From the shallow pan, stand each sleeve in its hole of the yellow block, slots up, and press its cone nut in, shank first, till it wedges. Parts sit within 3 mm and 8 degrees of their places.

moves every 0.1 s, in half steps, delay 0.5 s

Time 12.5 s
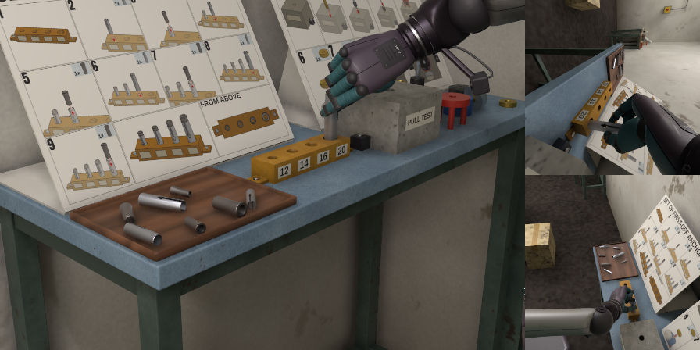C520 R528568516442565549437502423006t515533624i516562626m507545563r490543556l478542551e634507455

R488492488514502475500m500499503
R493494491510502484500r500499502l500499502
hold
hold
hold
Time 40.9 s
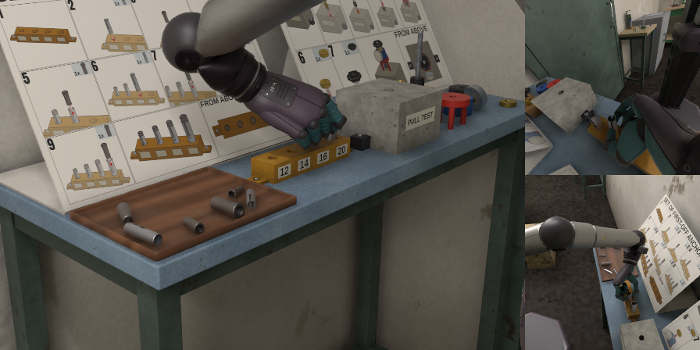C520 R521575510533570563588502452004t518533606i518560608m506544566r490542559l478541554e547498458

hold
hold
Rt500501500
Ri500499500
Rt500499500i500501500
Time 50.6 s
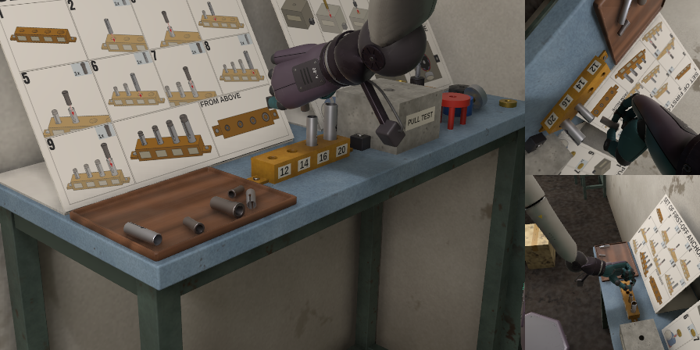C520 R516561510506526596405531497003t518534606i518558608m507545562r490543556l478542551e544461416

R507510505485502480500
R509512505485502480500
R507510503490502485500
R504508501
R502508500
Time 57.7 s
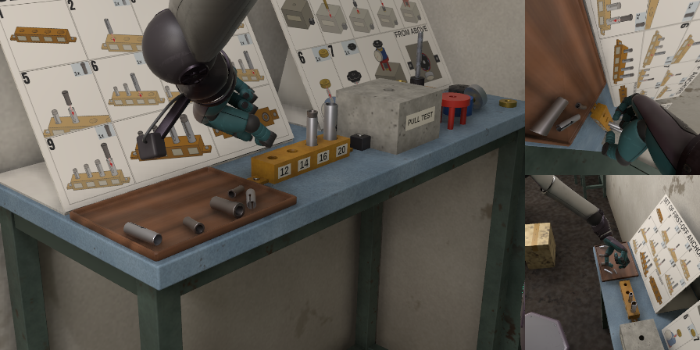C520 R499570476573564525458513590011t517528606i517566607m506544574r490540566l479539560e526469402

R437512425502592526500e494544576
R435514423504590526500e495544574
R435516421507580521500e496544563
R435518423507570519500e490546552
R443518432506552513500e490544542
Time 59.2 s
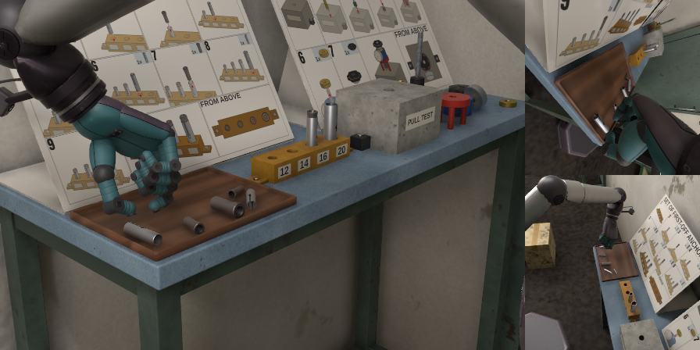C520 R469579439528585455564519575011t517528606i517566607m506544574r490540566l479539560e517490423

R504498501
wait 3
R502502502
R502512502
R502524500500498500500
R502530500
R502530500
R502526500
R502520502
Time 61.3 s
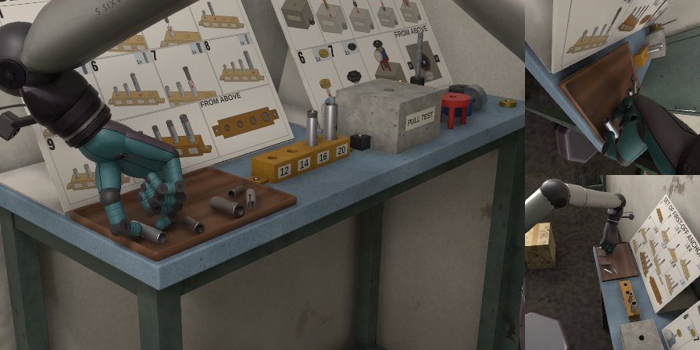C520 R471586442530586458563515576011t517528606i517566607m506544574r490540566l479539560e516493424

R514502512505500495500
R512502512507500495500
R504502510505500495500
R493502505
hold
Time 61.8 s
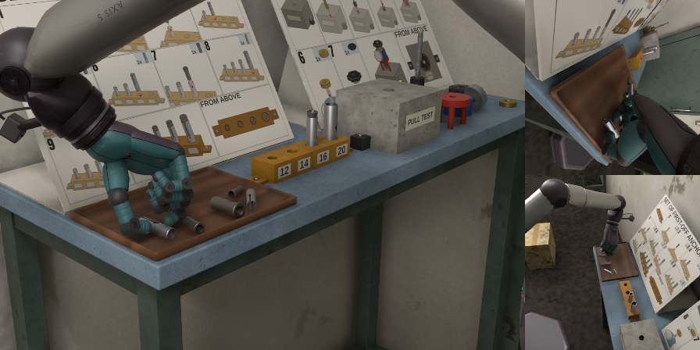C520 R473586444533586462564509576011t517528606i518565608m506544574r490540566l479539560e515493423

hold
hold
hold
hold
hold
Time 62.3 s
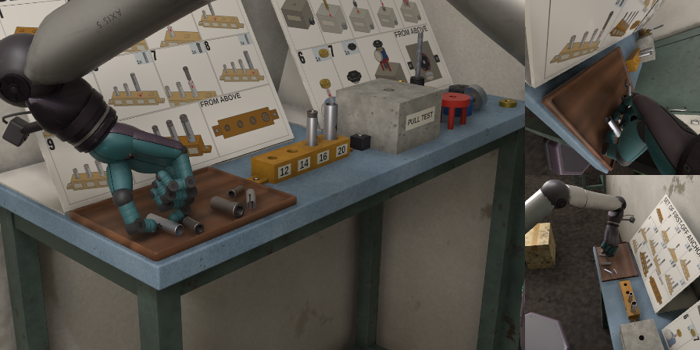C520 R474586446536586465564505577011t517528606i517566608m506544574r490540566l479539560e514495423

hold
Rt500505500i500495500
hold
Ri501495500
Ri501495500
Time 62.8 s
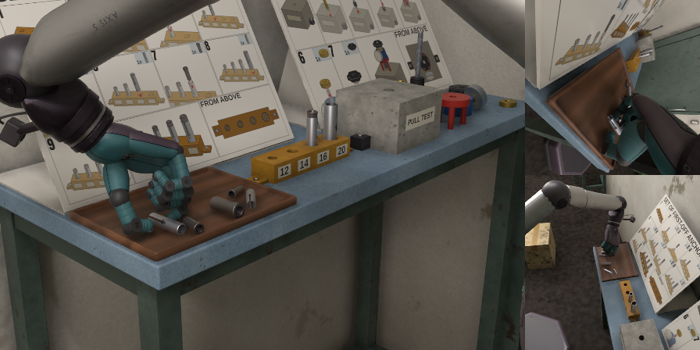C520 R473586446536586465564505577011t517528606i517566608m506544574r490540566l479539560e514496423

Rt500501500
Ri500500501
Rt500500499i500499500l500500499
Rt500502498i500497498m500500498r500500498l500501498
Rt501504497i501495497m500500497r500500497l501500497
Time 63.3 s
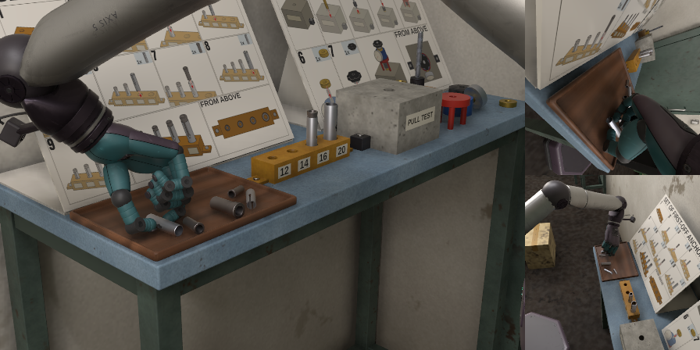C520 R473586446536587465564505577004t518533607i518561607m506544574r490540566l479539560e514496423

Rm500500497r500500497l501501497
R502496502t501505498i501494498m500500497r500500497
R503490504m500500497r500500497l501500498
R507480509501502504500t500504499i501495499m500500497r500500497l500500498
R515470516505506507500t500502499i501498499m500500497r500500497l500500498
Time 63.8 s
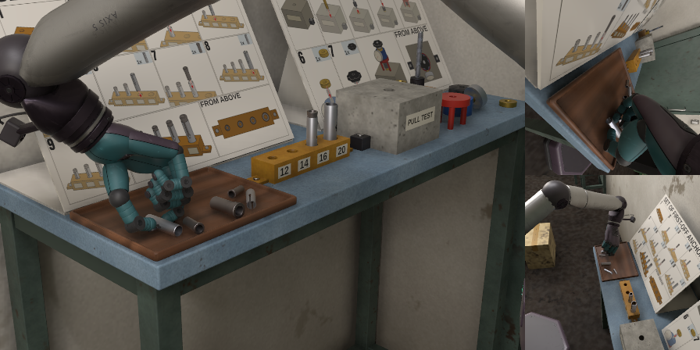C520 R473587446536586465564505577002t517534605i518559607m507544572r490540564l479539558e514496423

R527462528510510515500t500501499i500498499m500500497r500501498l500501498
R539460542516516524500
R549458555523522533500r499502500e567412504
R559460566531528542500m500500501l500500501e579402498
R564460571538534549500e587398486
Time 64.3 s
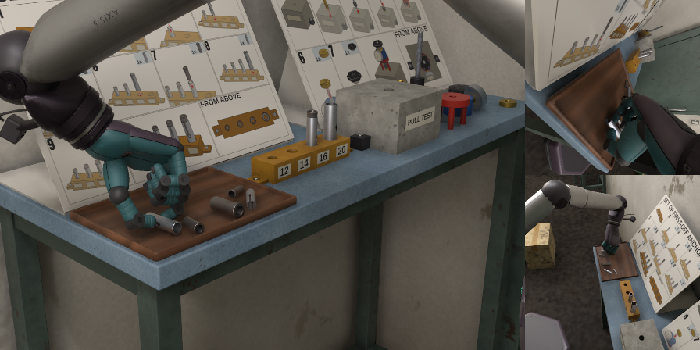C520 R473585447534587465565505576002t518534606i519558607m507544567r490540560l479540554e515494423

R568464574545540554500t500502499i501497498
R571466576551544557500t500503499i501496498m500501499r500500499l500500499
R571472576558546558500m500501498r500501498l500501498
R569474576562546557500t500504498i501495498m500501498
R569478576563546555500t500505498m500500498r500501498l500501498
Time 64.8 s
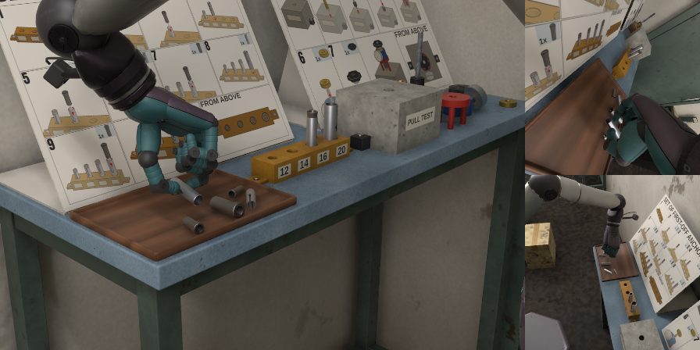C520 R481578457510597476573509567002t518534606i518559607m507544566r490542559l478541554e528477424

R569480576565546552500
R569484576567546550500t500506498i501494497
R571486580568544546500e471498446
R572490584567544542500
R574494585564540536500
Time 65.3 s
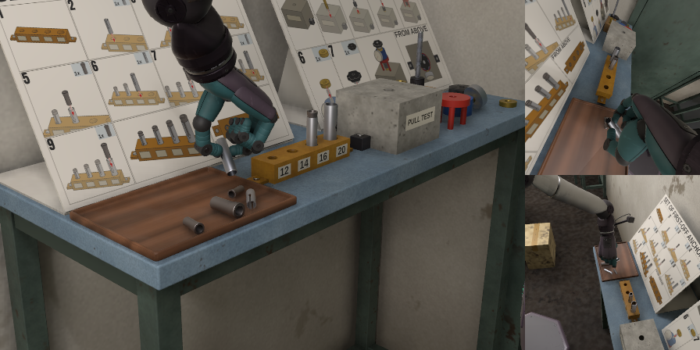C520 R492573474472595515586518548003t518534606i519558607m507545564r490543557l478542552e542462417

R572502586555534530500
R564510575544526523500
R548518557528518514500
R532520537517510507500
R517514520t501505498
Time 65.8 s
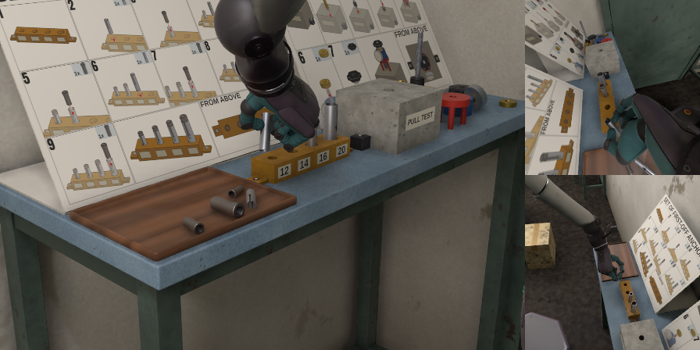C520 R505569492458566562591527532002t517534606i519558608m507545563r490543556l478542551e538461408

Rt501502499i500496498
Rm500500501r500500501l501499501
Rm500500502r500499502l501499502
Rm500500503
Rt500502499
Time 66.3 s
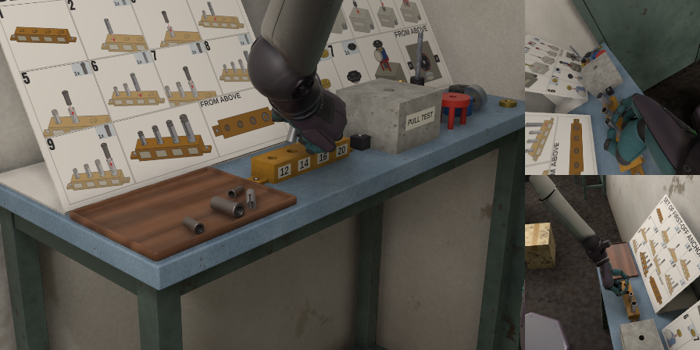C520 R513572503461548578591531527002t517534606i519558608m507545563r490543556l478542551e528469407

R500502500502500502500
R498510500508502501500
R496514501512502502500
R498514500
R500510500
R502508500
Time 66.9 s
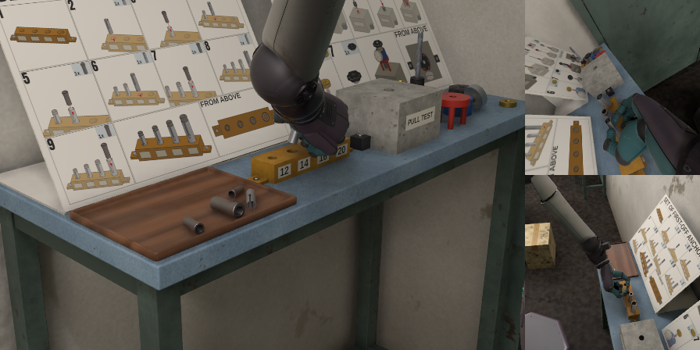C520 R514572504461547579591531527003t518534606i518558607m507545566r490542558l478541553e527470407

R504506499
R506506499
R506502501502500498500
R506502501503500491500
R504500499505500481500
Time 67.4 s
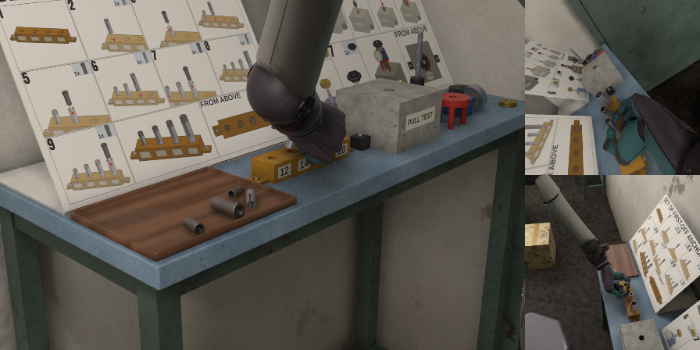C520 R513574504461543582591530528003t518534606i518558607m507545566r490542558l478541553e523474406

R498500498509500470500
R493502497510500464500
R489504496512500462500
R487506496511500466500
R491510497508500474500
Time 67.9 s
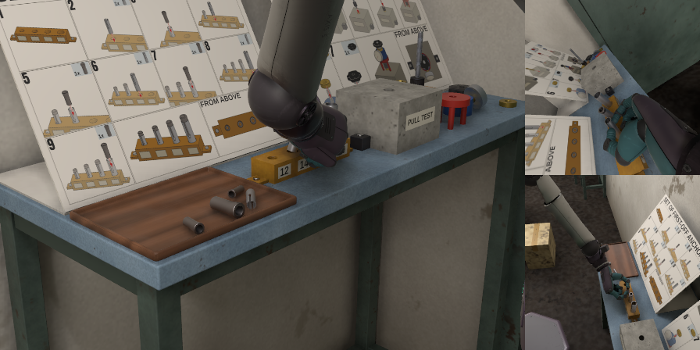C520 R514575504463543582592526528003t518534606i518558607m507545566r490542558l478541553e522475406

R496514499505500483500
R500516500
R502516500
hold
hold
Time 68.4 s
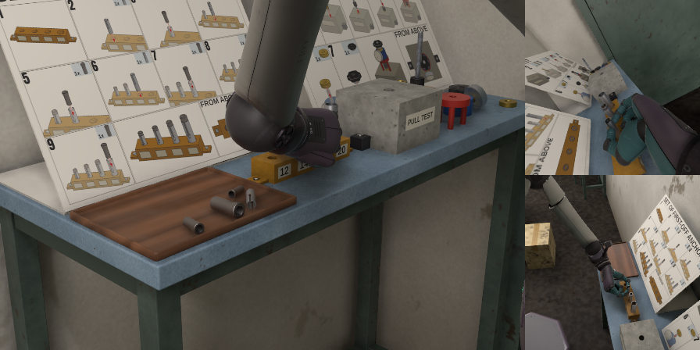C520 R512576504472545585596503529003t518534606i518558607m507545566r490542558l478541553e516481405

hold
hold
Ri501497499r500500501l500500501
Rt500501500i500499500
Rt500499500i500501500r500500499l500500499
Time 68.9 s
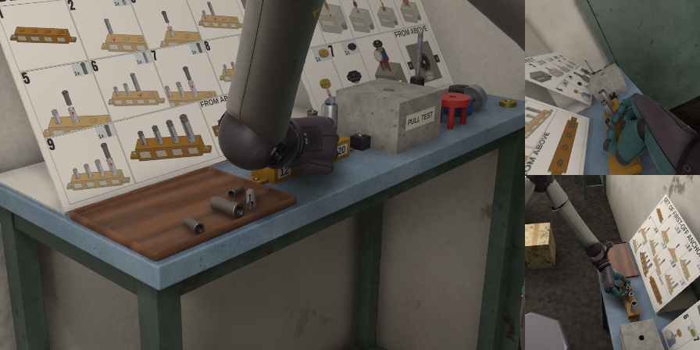C520 R512578504474545586596499529003t518534606i518558607m507545566r490542558l478541553e514484406

Rt500497500i499503500r500500499l500500499
R502498500t500495500i499505499
Rt500495501i499506500m500499503r500499503l500500502
Rt500498500m500499505r500498503l500500503
Rm500500505r500498504l500500503
Rt499500499m500500504r500499503l500500503
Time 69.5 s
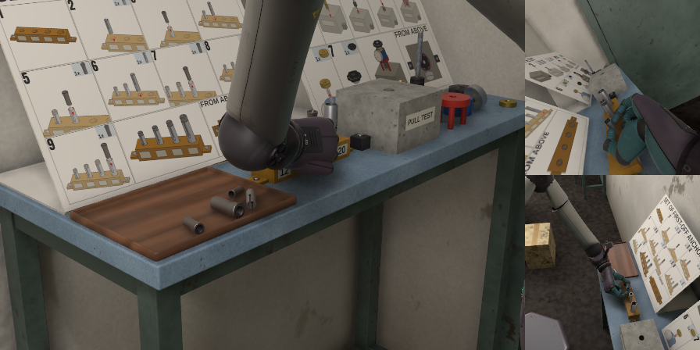C520 R512579503474545586596499529004t518533607i518559608m507545566r490542559l478541553e514485406

Rm500500503
Rr500500502
R498494490r500501503l501498503
R495490479498500500500
R486486460493498497500
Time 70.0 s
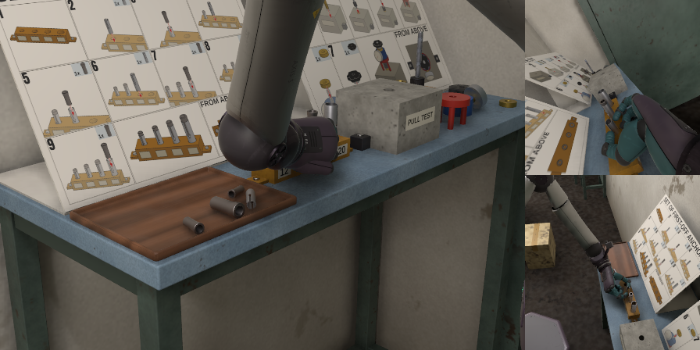C520 R512578503474545586596499529011t518528607i517566608m507544572r490540562l478541556e514484406

R477486443489496496500e518468471
R463488421480492491500e527456467
R452490402472490488500e535446468
R439492386459486484500e547438474
R432494377452482481500
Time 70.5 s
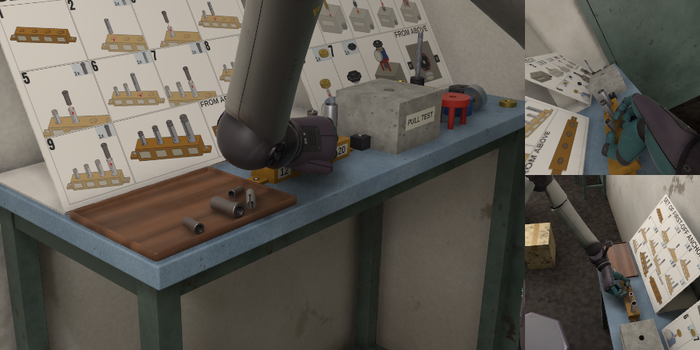C520 R511578501474545585596499529012t517528606i517566608m507544574r490540566l479539560e515483404

R427498370446480478500
R424500368444478477500
R425502372446478478500
R428506378450480480500
R436508389461484484500
